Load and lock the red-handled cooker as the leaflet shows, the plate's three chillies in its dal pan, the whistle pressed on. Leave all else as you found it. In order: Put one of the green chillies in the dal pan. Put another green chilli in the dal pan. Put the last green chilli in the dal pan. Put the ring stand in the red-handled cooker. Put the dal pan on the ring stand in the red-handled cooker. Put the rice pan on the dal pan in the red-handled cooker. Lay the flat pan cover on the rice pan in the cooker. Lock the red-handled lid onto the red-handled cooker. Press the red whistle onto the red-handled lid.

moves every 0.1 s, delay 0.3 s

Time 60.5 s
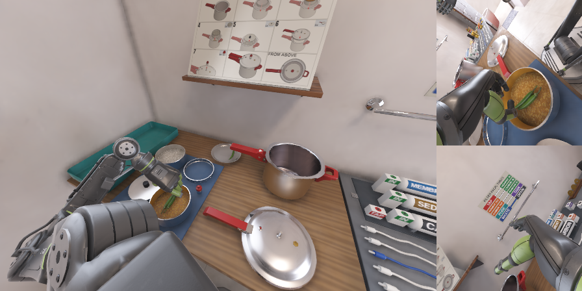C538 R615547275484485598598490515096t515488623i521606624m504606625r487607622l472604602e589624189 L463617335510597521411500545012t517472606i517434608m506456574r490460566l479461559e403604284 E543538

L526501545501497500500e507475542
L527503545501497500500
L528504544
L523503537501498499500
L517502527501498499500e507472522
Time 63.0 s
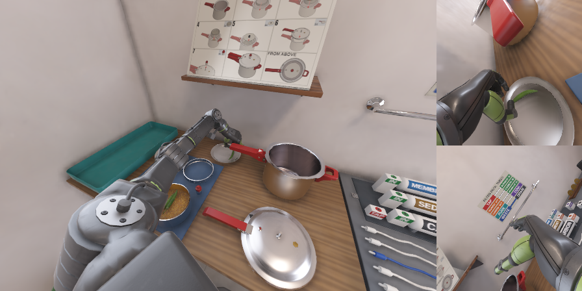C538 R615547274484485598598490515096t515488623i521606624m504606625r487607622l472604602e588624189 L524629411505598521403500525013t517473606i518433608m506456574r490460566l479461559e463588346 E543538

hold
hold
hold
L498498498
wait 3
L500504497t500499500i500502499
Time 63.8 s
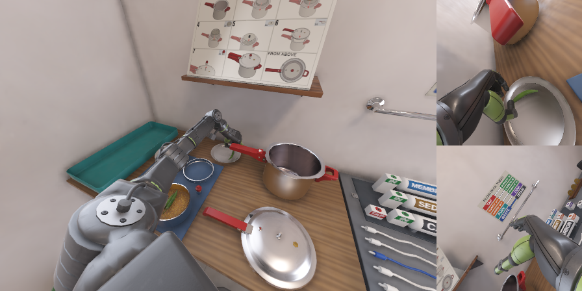C538 R615547274484485598598490515096t515488623i521606624m504606625r487607622l472604602e588624189 L524629411505597522403500524013t517473606i518433608m506456574r490460566l479461559e463588346 E543538

L500510497500501500500t500497499i500503498m500500498r500500498l500499499
L500515497t500499499i500502499m501500500r500500499l500499500
L500517498t500498499i500502499m500500498r500500498l500500498
L499514499m500500497r500500497l500500497
L499508499t501500501i500499501m500500501r500500501l500501501
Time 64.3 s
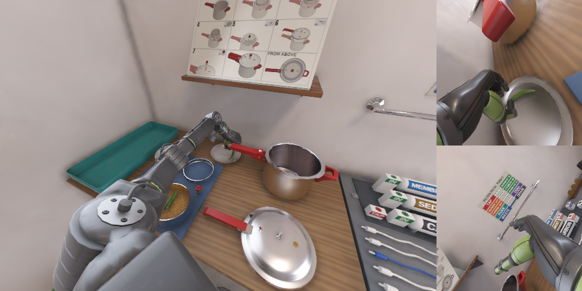C538 R615547274484485598598490515096t515488623i521606624m504606625r487607622l472604602e588624189 L524633410505597522403500525010t517471606i518435607m506456573r490460565l479461559e463589345 E543538

L500504499l500500502
L500503499t500501501m500500502r500500502l500500502
Lm500500501r500500501l501500501
Lm500500501
hold
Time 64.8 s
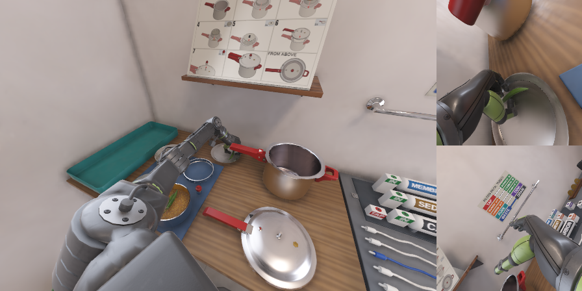C538 R615547274484485598598490515096t515488623i521606624m504606625r487607622l472604602e588624189 L524639410506597522403500525009t518470606i518436607m506456573r490460565l478461559e464592344 E543538

Lt500495500i500504501
hold
Li500505500
Lt500498500i501505500
Lt500499500i501505500
Lt500503500i500502500
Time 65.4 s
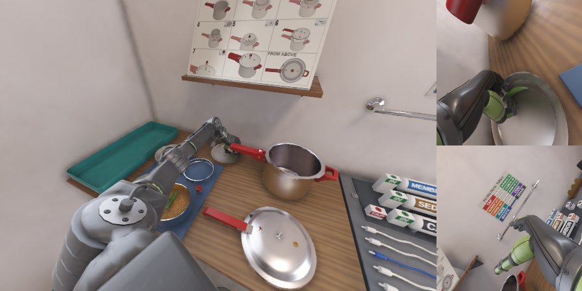C538 R615547274484485598598490515096t515488623i521606624m504606625r487607622l472604602e588624189 L524639410506597522403500525005t517468607i518438608m506457574r490460566l479461560e464592344 E543538

Lt500501499i500501499m500500499l500500499
Lt501499498i500501499m500500497r500500497l500500497
Lt500497499i500503499
Lm500500497r500500497
Lm500500497r500500497l501499497
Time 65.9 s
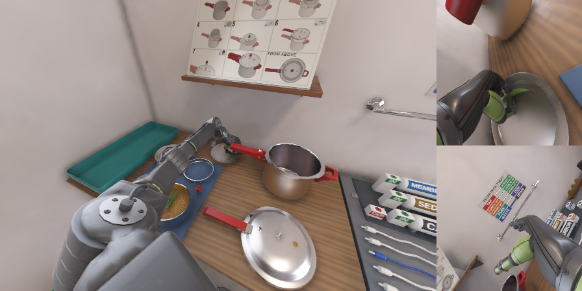C538 R615547274484485598598490515096t515488623i521606624m504606625r487607622l472604602e588624189 L524639410506597522403500525004t517468606i518442607m506456574r490460566l479461560e464592344 E543538

Lt500497499m500500497
Lm500500497r500499498
Li500503499m500500497r500499498l500499498
hold
L500499499
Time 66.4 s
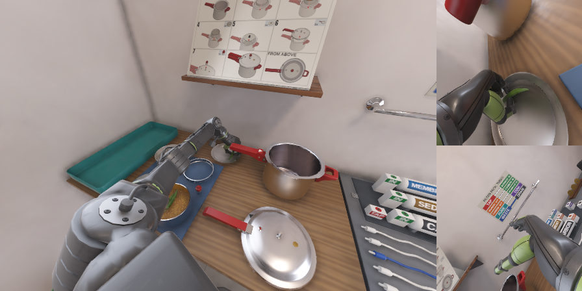C538 R615547274484485598598490515096t515488623i521606624m504606625r487607622l472604602e588624189 L524639410505597522403500525002t517466606i519443607m507456569r490460561l479460555e464592344 E543538

L500497499
L500494499
L500489499
L497482499
L492475497501501500500r500499500
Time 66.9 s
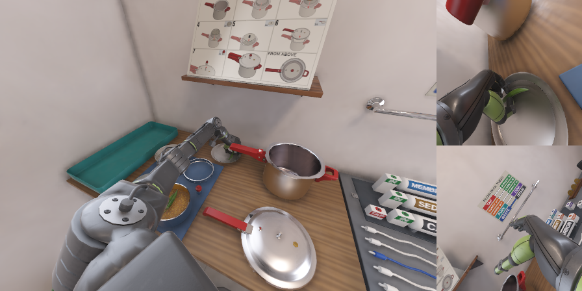C538 R615547274484485598598490515096t515488623i521606624m504606625r487607622l472604602e588624189 L524639410505598522403500525001t517466606i518443607m507456566r490459559l479459553e464592344 E543538

L482472493500503500500t500498500m500500501l500500501
L469473487500505500500r500499501
L461476480500506499500
L459480473499506500500e451495489
L462484467499506500500
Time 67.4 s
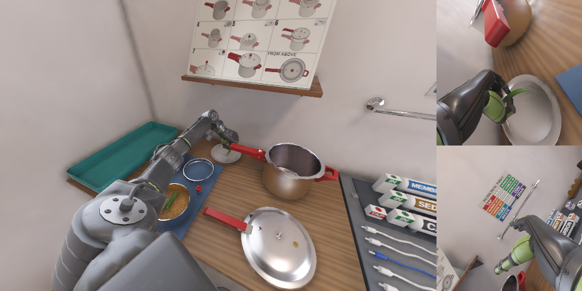C538 R615547274484485598598490515096t515488623i521606624m504606625r487607622l472604602e588624189 L519628408506597522404500528001t517466606i519443607m507456567r490459559l479459554e458590345 E543538

L466487462500506500500
L472490461500505500500t500497499
L477492465499504500500i500503499r500500499
L481493468499504500500e463472484
L484494471499503499500m500500499l500500499e468471485
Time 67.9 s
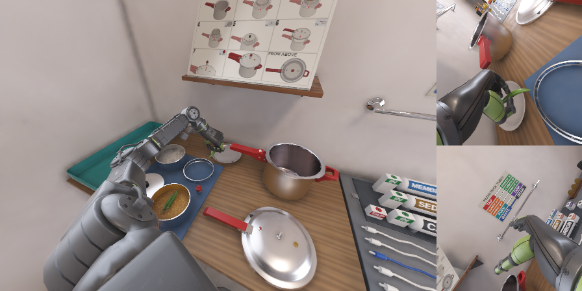C538 R615547274484485598598490515096t515488623i521606624m504606625r487607622l472604602e588624189 L499619392508597522408499539001t517466607i519443607m507456567r490458560l478459554e432587338 E543538

L486494473499503500500i501504498e477487484
L487495474499503500500e486513482
L487496474499503500500
L483496468499503500500
L479494459500504500500
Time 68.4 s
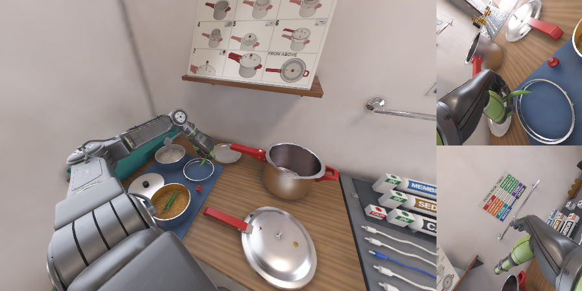C538 R615547274484485598598490515096t515488623i521606624m504606625r487607622l472604602e588624189 L489616376510597521411499545000t517465607i519444608m507456566r490458559l478459554e413576329 E543538

L476495454500505501500e487528464
L476496453500505501500e487521463
L477498454500505501500e489520461
L477500454499505500500e492521460
L479504456499506500500e494518460
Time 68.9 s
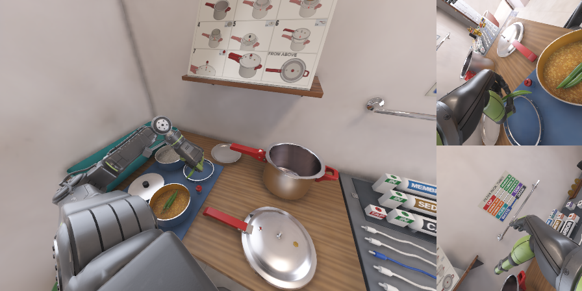C538 R615547274484485598598490515096t515488623i521606624m504606625r487607622l472604602e588624189 L478614356512597520414500551000t517465607i519444608m507456566r490458559l478459553e407591314 E543538

L482508459499506500500e492510460
L486509468499505500500e494505465
L490510477499504500500
L495507488i500503499
L499503496i500502499m500500501
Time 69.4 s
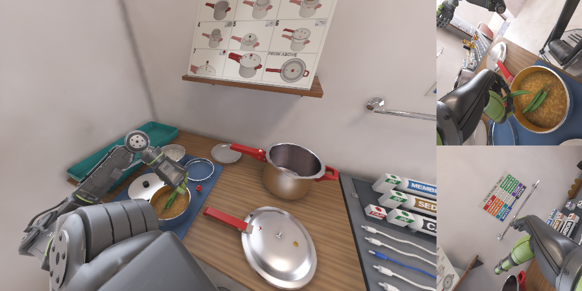C538 R615547274484485598598490515096t515488623i521606624m504606625r487607622l472604602e589624189 L467616333514597519420500559000t517465607i519444608m507456566r490458559l478459553e402600291 E543538

Lr500500501l501500501
hold
hold
hold
hold
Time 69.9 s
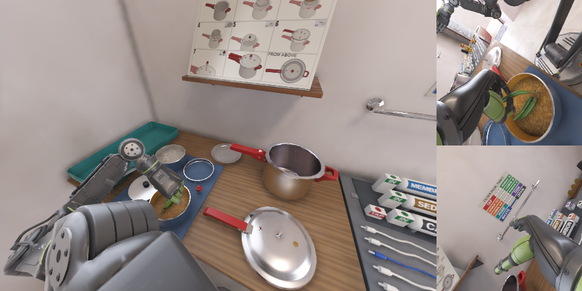C538 R615547274484485598598490515096t515488623i521606624m504606625r487607622l472604602e588624189 L464619328514597518421500561000t517465607i519444608m507456567r490458560l479459554e402602283 E543538

L502499501
hold
L501500501
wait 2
L498503502
L495508503
L496513503
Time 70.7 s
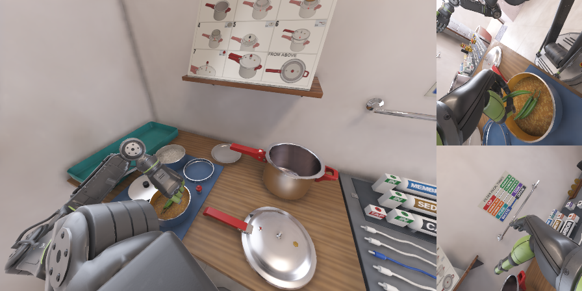C538 R615547274484485598598490515096t515488623i521606624m504606625r487607622l472604602e588624189 L465619328514597518421500561000t517465607i519444608m507456567r490458560l479459554e402602284 E543538

L498514501
L500511501
L501507500t500499499m500500501
Li500501500
Lt500501500i500499500m500500499
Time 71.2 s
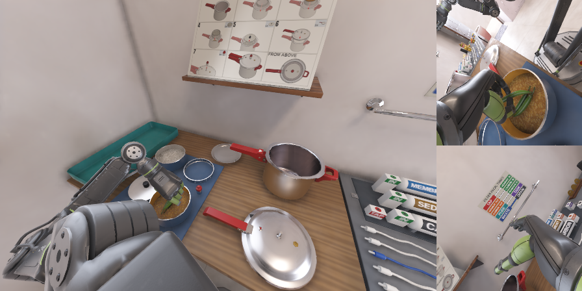C538 R615547274484485598598490515096t515488623i521606624m504606625r487607622l472604602e588624189 L463624330514597518421500561000t517465607i519444608m507456567r490458560l479459554e402603281 E543538

Lt500503500i500497500m500500499
Lt500505502i499495500
Lt500503500i499495500m500500501r500500501l500500501
Lt500501500m500500504r500500502l500500502
Lm500500506
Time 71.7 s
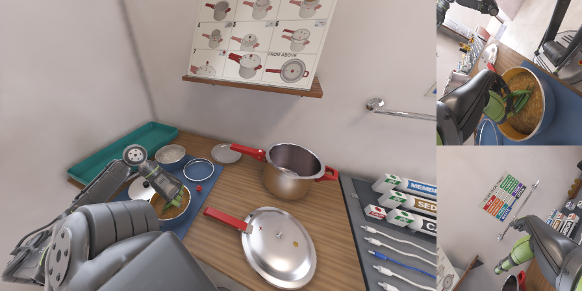C538 R615547274484485598598490515096t515488623i521606624m504606625r487607622l472604602e588624189 L463626330514597518421500561002t517466606i519443608m507456567r490458560l479459554e402604281 E543538

Lr500500502
Lr499500502l500500502
Lm499500502
Lr500500502
Ll500501501
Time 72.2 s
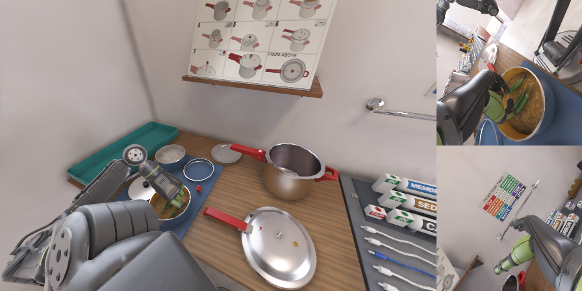C538 R615547274484485598598490515096t515488623i521606624m504606625r487607622l472604602e588624189 L463626330514597518421500561007t517469607i518438608m507457572r490458562l479459556e402604281 E543538

Lr500501501
L500498500r500501501
L500489500l501501501
L501479500r500501501
L501469500e493487514
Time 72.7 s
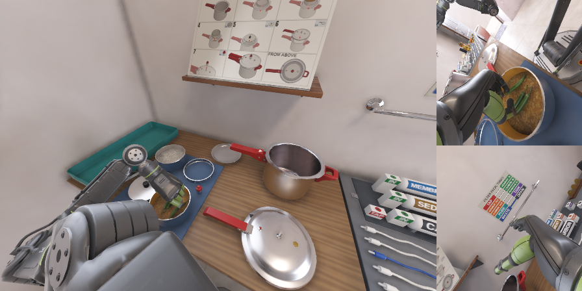C538 R615547274484485598598490515096t515488623i521606624m504606625r487607622l472604602e588624189 L463626330514597518421500561007t517469607i518438608m506457574r490459565l478460559e402604281 E543538

L501464501e488477516
L501468500e490479514
L501476500
L501487500
hold
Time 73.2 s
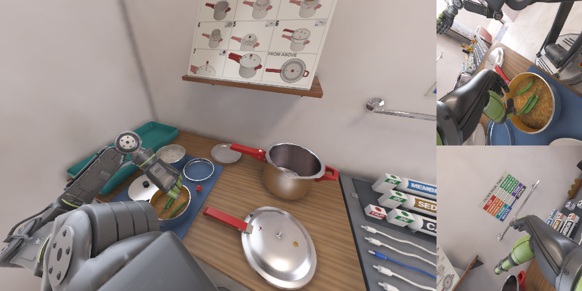C538 R615547274484485598598490515096t515488623i521606624m504606625r487607622l472604602e588624189 L463612330514597518421500561007t517469607i518438608m506457574r490460566l479461559e399598286 E543538

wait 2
Lt501500501i500499502m500500501
L501499500t501507509i499490511m500499510r500501505l500500501
Lt501523517i498475517m499486535r499498525l501502514
Lt499536515i501464513m498456548r497473550l499490538
Lt498535508i503471506m498442540r497444550l494458547
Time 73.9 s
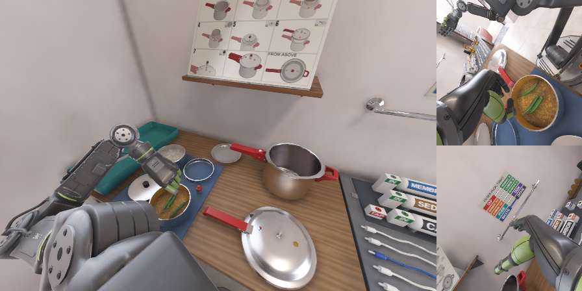C538 R615547274484485598598490515096t515488623i521606624m504606625r487607622l472604602e588624189 L463607330514597518421500561007t517469607i518437609m506457574r490460566l479461559e398595289 E543538

Li502482499m499457519r499442531l491438530
Lt498510499i503492499m500476502r500457507l494447507
Lm500489499r500480498l499472494
Lr500490498
Lt500501500l500495498
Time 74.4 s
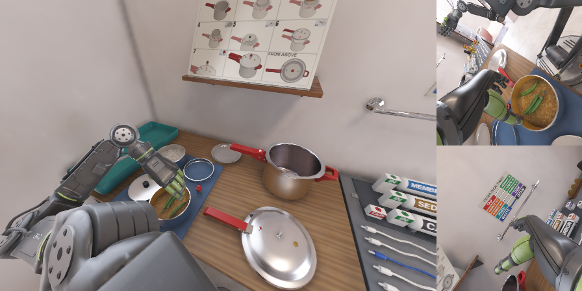C538 R615547274484485598598490515096t515488623i521606624m504606625r487607622l472604602e588624189 L463607330514597518421500561092t516509624i519398625m504405626r487414623l474426609e398595289 E543538

R501498500 L501497500
R501493500e500493500 L501492500l499497499e500492500
R501485500e499485499 L501484500e500484500
R502478500e501479501 L501478500e500479501
R502475500e504477503 L501475500e500478502
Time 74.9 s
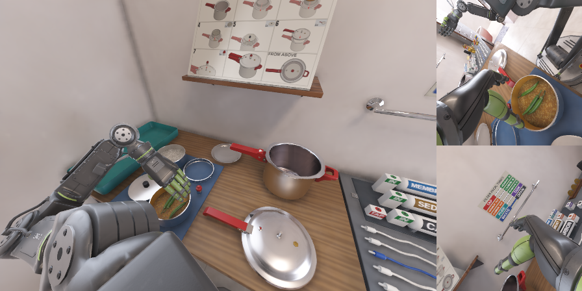C538 R615547274484485598598490515096t515488623i521606624m504606625r487607622l472604602e589624189 L463607330514597518421500561096t515512623i521396625m504394625r488393621l472397603e398595289 E543538

R501476500e503478502 L501475500e500479502
R501478500e501479501 L501477500e500479501
R501480500e499480500 L501480499e500480500
R501481499e499481499 L501481499e500480499
R501481499e499481499 L501480500e500480500
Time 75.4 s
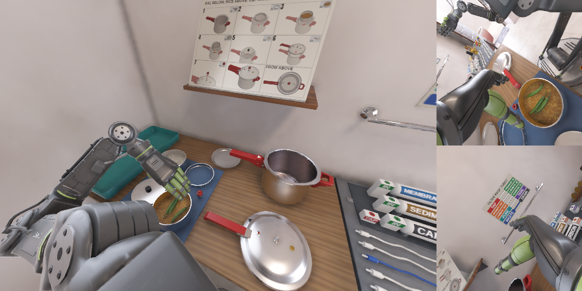C538 R615545275484485598598490515096t515488623i521606624m504606625r487607622l472604602e590623190 L463606330514597518421500561096t516512623i521396625m504394625r488393621l472397603e398594290 E543538

R501480499e500480500 L501479500e500480501
R501483500e497482498 L500483500e500482499
R501490500e493487496 L500490499e500486496
hold
L501499499
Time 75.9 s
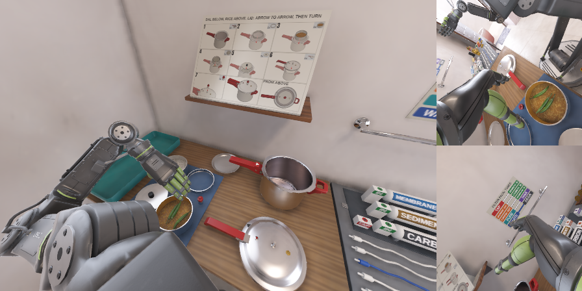C538 R615545274484485598598490515096t515488623i521606624m504606625r487607622l472604602e590623190 L463605330514597518421500561096t516512623i521396625m504394625r488393621l472397603e398594290 E543538

hold
hold
hold
B500500504
B501498516
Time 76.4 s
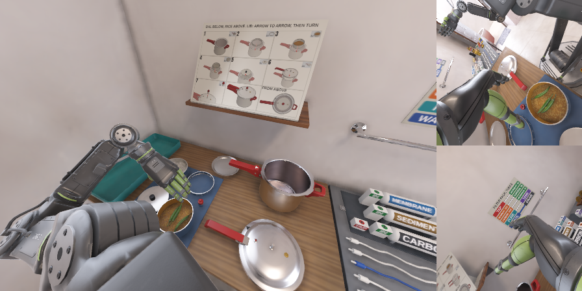C538 R615547274484485598598490515096t515488623i521606624m504606625r487607622l472604602e588624189 L463608329514597518421500561096t516512623i521396625m504394625r488393621l472397603e398595289 E543538

B503496533
B504494549
B504493560
B504492565
B505493564
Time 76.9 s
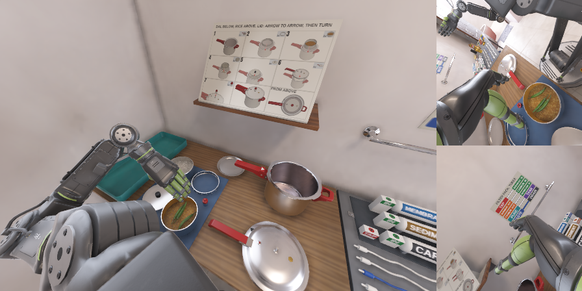C538 R615547274484485598598490515096t515488623i521606624m504606625r487607622l472604602e588624187 L463607329514597518421500561096t516512623i521396625m504394625r488393621l472397603e399595291 E543538

B505493559
B504494549
B502496534
B501499516
hold
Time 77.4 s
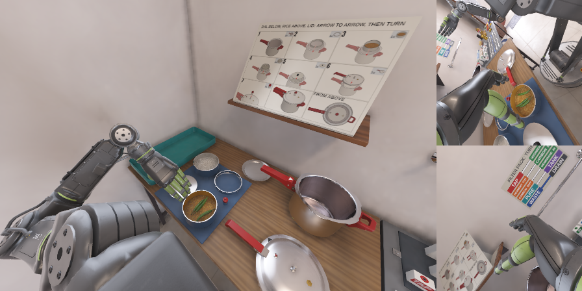C538 R615547275484485598598490515096t515488623i521606624m504606625r487607622l472604602e587624188 L463607329514597518421500561096t516512623i521396625m504394625r488393621l472397603e399595291 E543538

hold
hold
hold
hold
E488504
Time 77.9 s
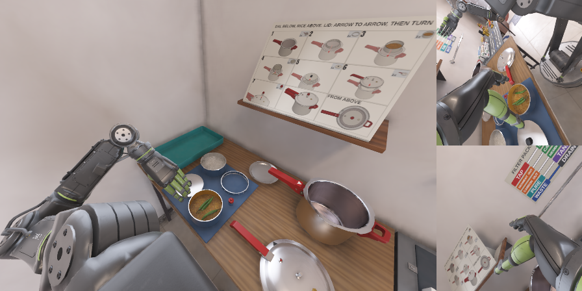C538 R615547274484485598598490515096t515488623i521606624m504606625r487607622l472604602e588624189 L463607329514597518421500561096t516512623i521396625m504394625r488393621l472397603e398595289 E543538

E465512
E440520
E432523
E446518
hold
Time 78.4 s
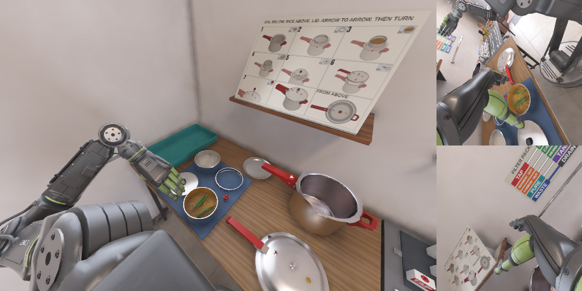C540 R611546284476485596597490522096t515488623i521606624m504606625r487607622l472604602e591624196 L455607326513597519416500555096t516512623i521396625m504394625r488393621l472397603e394594280 E539539

hold
hold
hold
hold
hold
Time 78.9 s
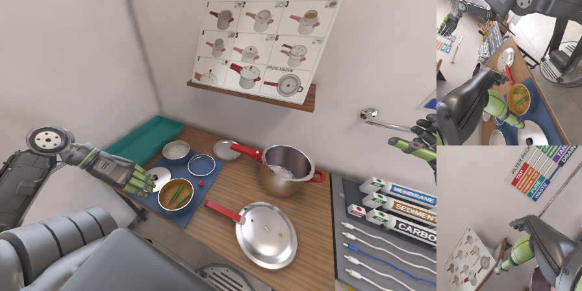C544 R597545307456485588590490543096t515488623i521606624m504606625r487607622l472604602e597622218 L435606314508597521406500535096t516512623i521396625m504394625r488393621l472397603e386593256 E526544

L506503507499496499500t499496501i500502501m500502500r500503500l500502501
L512508516499492498500t499487502i500512501m500511500r500512500l500510505
L518512525498488497500t500487502m500512500r500512500l500510505
L523516532497485496500t500488501i500511500m500511500r500512500l500511504
L525518535497484496500i500509499m500512500r500512500l500511502
L525518535497483496500i500510500m500512500r500512500l500511501e498495521
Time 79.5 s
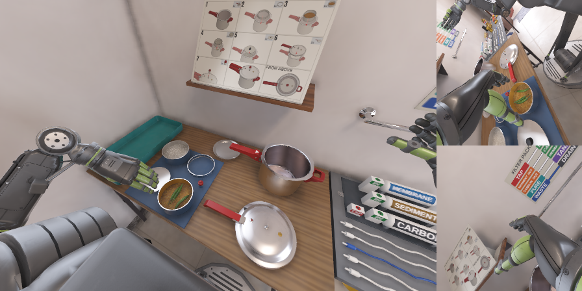C544 R597545307455485588589490544096t515488623i521606624m504606625r487607622l472604602e597622218 L438608319508598521404503527089t515506624i521404626m504400626r488400622l472403606e386593257 E526544

L525518534497482496500t500497498i500510500m500512500r500512500l500512500
L525519534498483496500t500494499i501512500m500512500r500512500l500512500
L525519533498483495500t500492500i501511500m500512500r500512500l500512500
L524520532498482495500t500489500i500512500m500512500r500512500l500505500
L523522530498482496500t500489500i500506500m500511500r500510500l500505500
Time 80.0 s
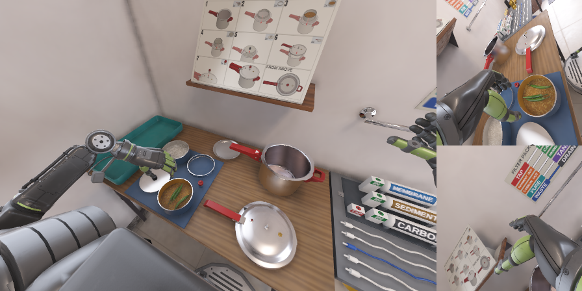C544 R597545307455485588589490544096t515488623i521606624m504606625r487607622l472604602e597622218 L451618337510598516401510495061t515495625i521419626m504418626r488419622l472421609e385591269 E526544

L523523529498483496500t500489500i500506500m500506500r500505500
L522525526497483495500t500488500i500504500m500504500r500503500
L520528522497483495500t500498499i500504499m500502499
L517530517498483496500t501489497i500508498m500504498
L514530512498485496500t500496499i500502499m500501499
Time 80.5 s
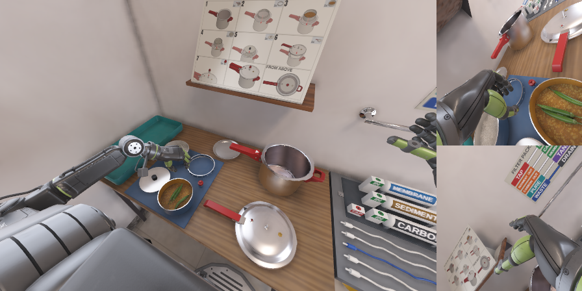C544 R597545307455485588589490544096t515488623i521606624m504606625r487607622l472604602e597622218 L464631354512598514408517464031t515480625i521432626m504434626r488433622l472432609e387590282 E526544

L511525507499488497500t501486497i500506498m500503499
L508518504499491498500t502480494i499509497m500504499
L504509501t500502501i500497501m500498501
Lt500500501i500499501m500500501
Lt498513505i500492503m500496502
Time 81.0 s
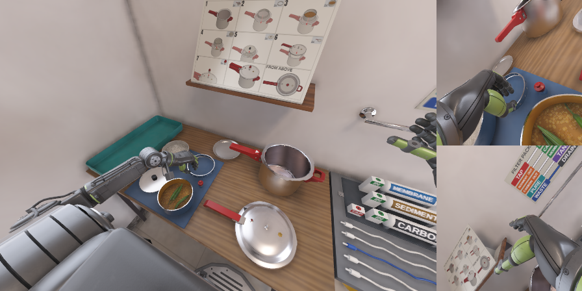C544 R597545307455485588589490544096t515488623i521606624m504606625r487607622l472604602e597622218 L472646361515598513423520440013t516467622i521440624m504438624r488434622l472432609e395601285 E526544

Lt499507502i500496501
Lm500498500
Lt500502500
hold
hold
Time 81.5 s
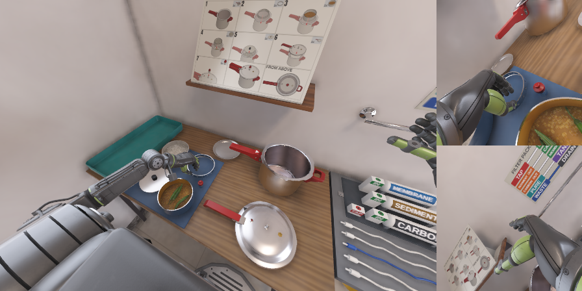C544 R597545307455485588589490544096t515488623i521606624m504606625r487607622l472604602e597622218 L472648362516598513424520438019t515470624i521436625m504436626r488434622l472432609e397604285 E526544

hold
L499499498
hold
L500498499
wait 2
L500503498
L501508497
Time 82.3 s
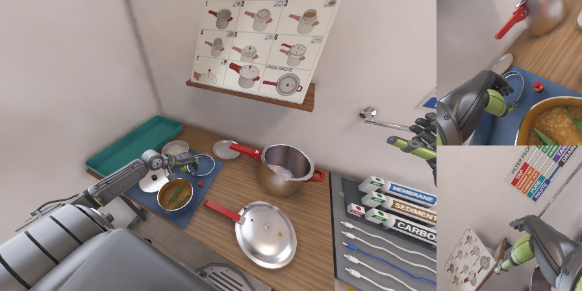C544 R597545307455485588589490544096t515488623i521606624m504606625r487607622l472604602e597622218 L472648362516598513424520438020t515471624i521435625m504435625r488434622l472432609e396603284 E526544

L501513497
L501514498
L500511499
L500507500t500495500i500505500m500505500r500505500l501506500
L500505499
